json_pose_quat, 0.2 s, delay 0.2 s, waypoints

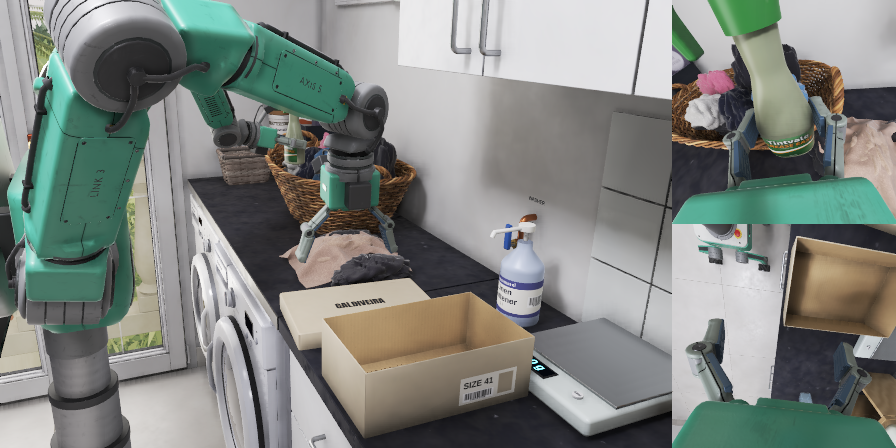R 402 -316 287, 1 8 -100, 100 -8 0, 116. L 580 476 304, 94 23 -26, 24 -97 0, 60. Base. Camera 88 -1063 605, 35 88 -32, 93 -37 0
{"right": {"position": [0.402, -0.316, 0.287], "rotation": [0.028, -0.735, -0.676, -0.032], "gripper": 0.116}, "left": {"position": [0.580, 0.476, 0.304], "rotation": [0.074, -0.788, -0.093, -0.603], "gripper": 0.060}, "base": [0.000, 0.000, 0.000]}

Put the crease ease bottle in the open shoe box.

{"right": {"position": [0.402, -0.315, 0.287], "rotation": [0.027, -0.735, -0.676, -0.031]}, "left": {"position": [0.580, 0.477, 0.304], "rotation": [0.074, -0.787, -0.094, -0.606], "gripper": 0.048}, "base": [0.002, -0.105, 0.000]}
